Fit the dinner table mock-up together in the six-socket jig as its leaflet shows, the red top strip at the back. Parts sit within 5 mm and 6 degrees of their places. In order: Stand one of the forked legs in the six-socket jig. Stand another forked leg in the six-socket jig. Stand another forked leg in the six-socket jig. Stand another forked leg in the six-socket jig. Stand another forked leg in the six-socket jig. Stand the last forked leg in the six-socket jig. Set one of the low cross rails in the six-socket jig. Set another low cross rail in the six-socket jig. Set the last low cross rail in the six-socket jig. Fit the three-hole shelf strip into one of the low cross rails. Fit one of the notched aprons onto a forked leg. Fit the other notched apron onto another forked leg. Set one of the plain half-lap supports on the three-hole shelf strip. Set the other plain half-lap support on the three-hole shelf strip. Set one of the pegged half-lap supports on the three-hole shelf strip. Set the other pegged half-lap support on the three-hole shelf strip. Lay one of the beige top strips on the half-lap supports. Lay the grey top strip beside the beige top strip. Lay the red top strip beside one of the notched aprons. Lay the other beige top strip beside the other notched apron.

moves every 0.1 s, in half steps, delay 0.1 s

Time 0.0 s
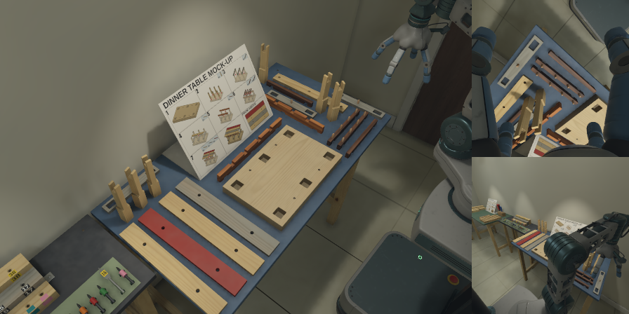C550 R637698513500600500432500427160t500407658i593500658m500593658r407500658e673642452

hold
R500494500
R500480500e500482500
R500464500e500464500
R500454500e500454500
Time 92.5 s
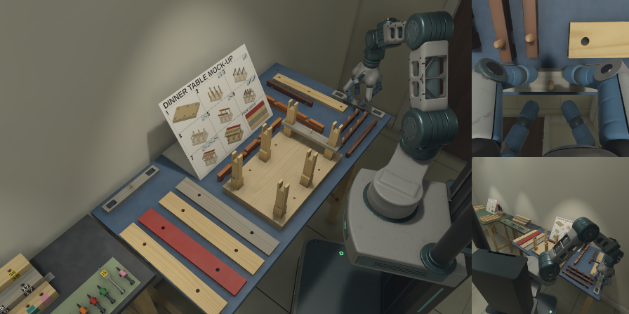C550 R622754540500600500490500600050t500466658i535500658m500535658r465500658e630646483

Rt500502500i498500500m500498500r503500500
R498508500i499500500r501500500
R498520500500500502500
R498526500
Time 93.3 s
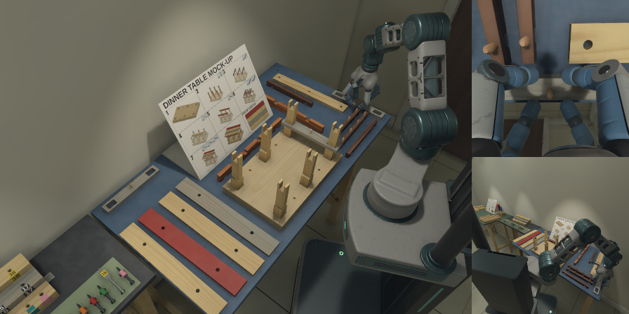C550 R622759540499600500490500600046t500468658i532500657m500532658r468500657e630648485

Rt500504500m500496500r503500500
Rt500506500m500495500r510500500
Rm500499500r505500500
Rt500501499r506500499
Rt500503499i499500500m500497499r504500499
Rt500507497i493500498m500491497r510500496
Ri492500498m500490497r511500496
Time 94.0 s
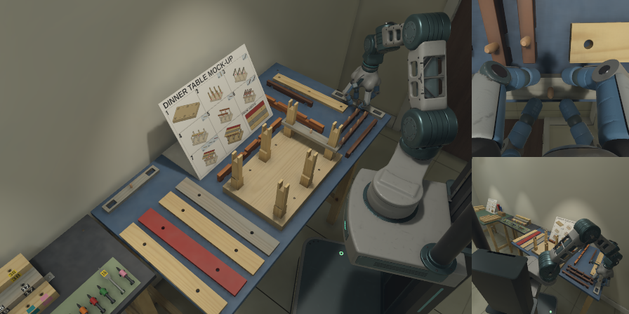C550 R622759540499600500491500600041t500470658i532500657m500530658r471500658e630648485

Rt500508497i492500497m500491497
Ri492500497m500491496r511500495
R498498500t500509497i491500497m500489496r513500495
R498490500t500510496i490500496m500488495r514500494
R496466498t500511496i488500496m500487495r515500494
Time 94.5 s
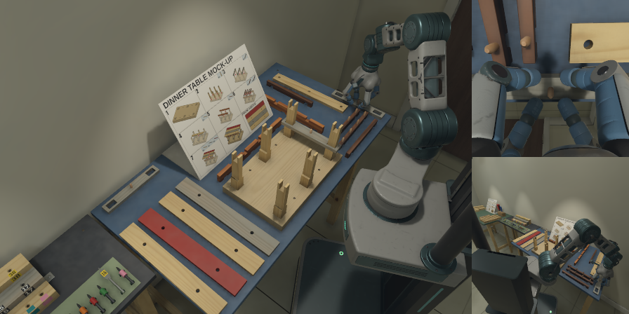C550 R622759540499600500491500600038t500471658i530500657m500528657r472500658e630648485

R494440496i487500495m500486494r516500493e506480470
R477420489e498472458
R459410480e489466451
R436416466e481464449
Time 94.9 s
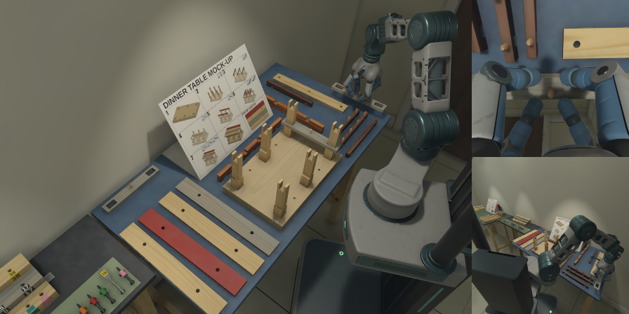C550 R619746538499600501491499600038t500471658i530500657m500528657r472500658e630643479

R423430453e477468449
R417442443e477474449
R418446437
R420446433
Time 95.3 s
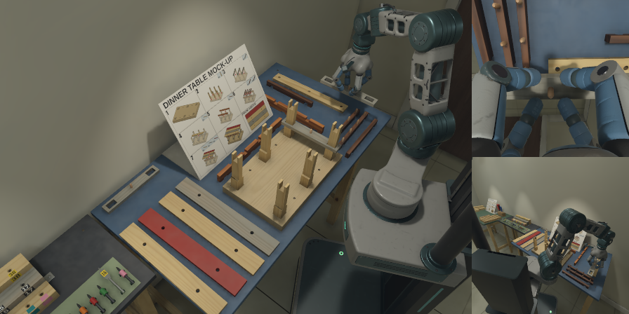C550 R603731528499600501491499600038t500471658i530500657m500528657r472500658e626636468

R424444431498500500500
R426444428
R430446424
R433446420
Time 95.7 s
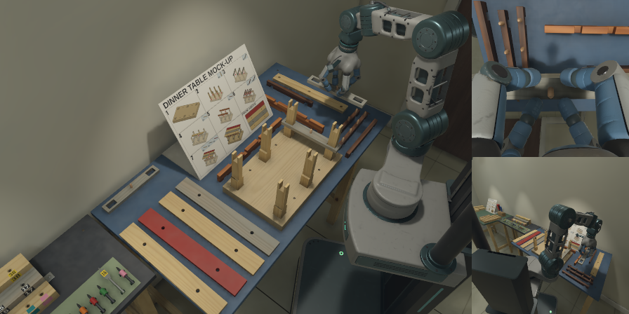C550 R585718511500600501491499600038t500471658i530500657m500528657r472500658e624632453

R435446420
R437446418
R439448416
R437458412e507498486
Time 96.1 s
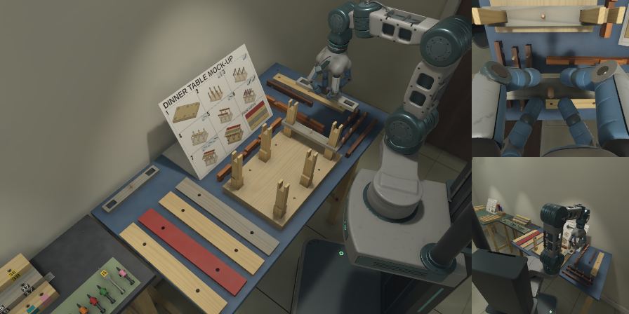C550 R572707494499600501491499600038t500471658i530500657m500528657r472500658e625631446

R435472408e502500496
R435484406e494500502
R432494404
R432500404
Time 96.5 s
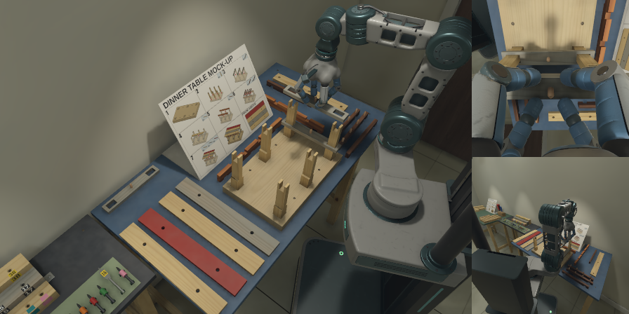C550 R561703477500600501491499600038t500471658i530500657m500528657r472500658e626631445

R431502406
R431506412
R433512418
R448522437
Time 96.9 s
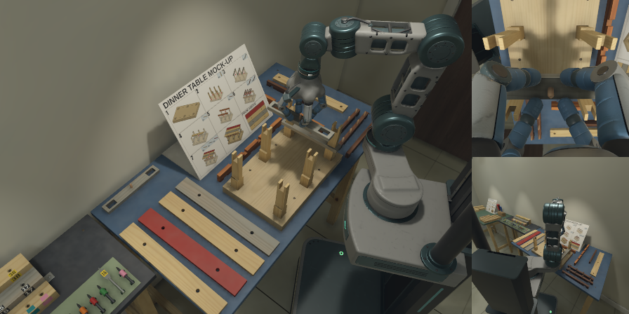C550 R547704458500600501491499600038t500471658i530500657m500528657r472500658e619631447

R466532460
R485526481
hold
R498500500500500500500
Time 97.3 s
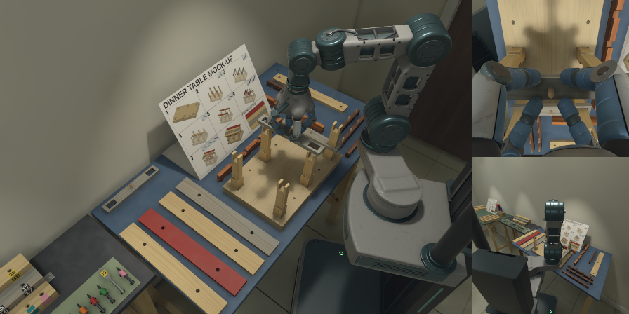C550 R540709451500600500490500600038t500471658i530500657m500528657r472500658e611631448

R500500502500500500500
hold
hold
R502504500
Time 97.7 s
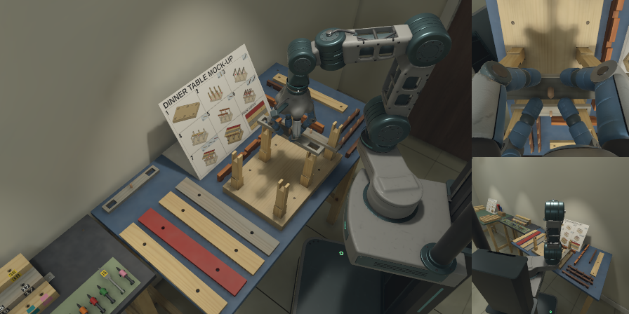C550 R540709451500600500490500600038t500471658i530500657m500528657r472500658e611631448

R502510502
R502512502500502500500
R502510502
R500510500
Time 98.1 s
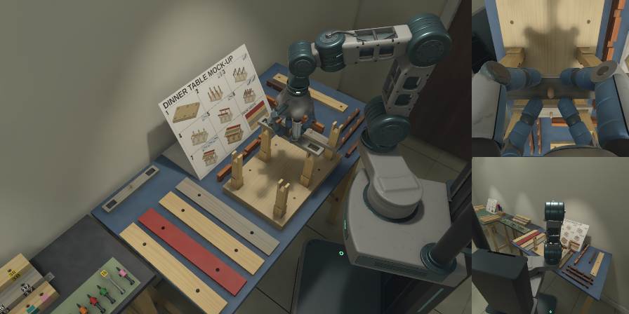C550 R541711451500600500491500600038t500471658i530500657m500528657r472500658e611631448

R500510500
R500510500
R500510500
R500510500
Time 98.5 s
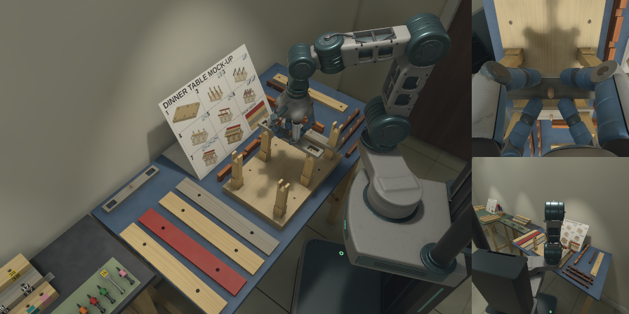C550 R541713451500600500491500600038t500471658i530500657m500528657r472500658e611631448

R500510500
R500510500
R500510500
hold
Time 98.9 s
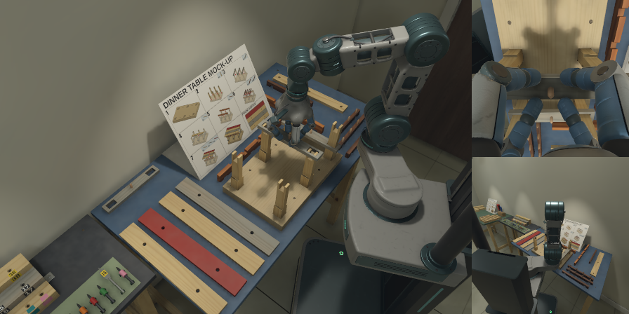C550 R541715451500600500491500600038t500471658i530500657m500528657r472500658e610631448

hold
hold
R500520500
R500544500
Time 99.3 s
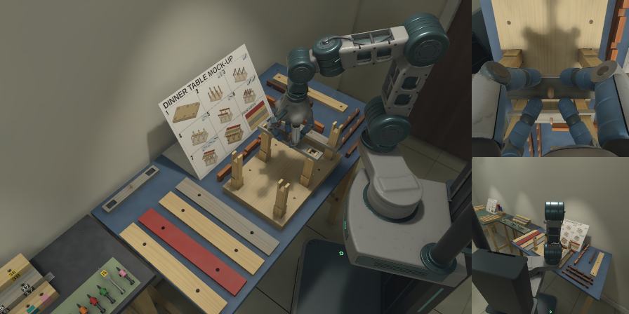C550 R541717451500600500491500600038t500471658i530500657m500528657r472500658e609631448

R500558500
R500562500
R500564500
R500562500
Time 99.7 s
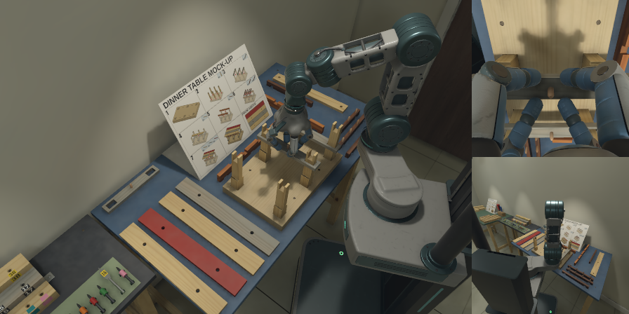C550 R540730451500600500491500600038t500471658i530500657m500528657r472500658e604631448

R500550500
R502536500
R502524500
R500516500
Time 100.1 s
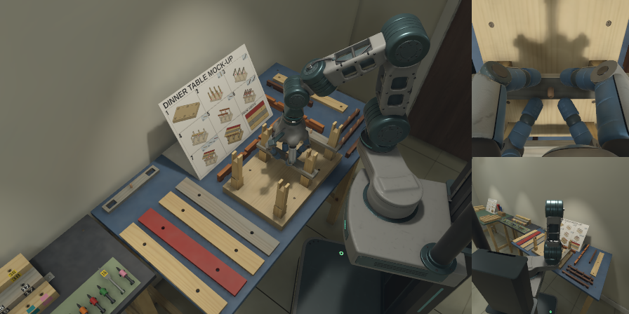C550 R541739451500600500491500600038t500471658i530500657m500528657r472500658e599631449

R500508500
hold
hold
R500500500
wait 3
